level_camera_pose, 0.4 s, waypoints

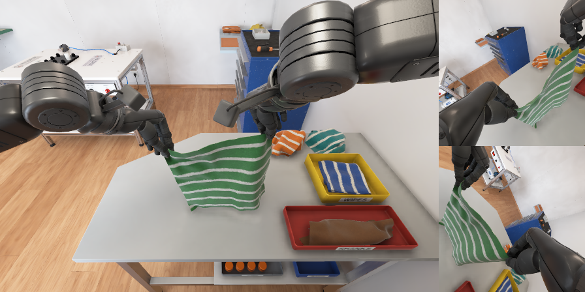R 101 256 318, 30 95 12, -38 0 92, 0, tips 14 40 124, 20 49 125, 4 48 126, -13 48 121, -28 49 109. L -121 313 318, 29 95 -8, -26 0 -97, 0, tips 14 -45 125, 21 -53 126, 4 -48 126, -13 -47 121, -27 -49 109. Base. Head 0 40. Camera 573, 0 68 73, 100 0 0
R525564329530595512462500592000t500500500i500500500m500500500r500500500l500500500 L470578329529595492474500403000t500500500i500500500m500500500r500500500l500500500 B500500500 E500500

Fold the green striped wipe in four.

R525567326523597504482500598000t503523490i499488495m501493496 L466571326512599498484500401000t504476490i499518493m501507496
